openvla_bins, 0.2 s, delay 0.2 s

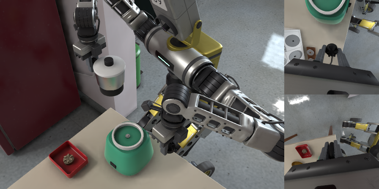R -185 -105 991, 0 69 72, 65 -54 53, 16. L 82 157 790, 0 70 71, 74 -48 47, 37. Base. Camera 1609, 0 -70 -72

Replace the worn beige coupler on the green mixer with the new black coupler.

128 128 128 128 128 128 0 98 115 140 129 133 131 62 128 128 128
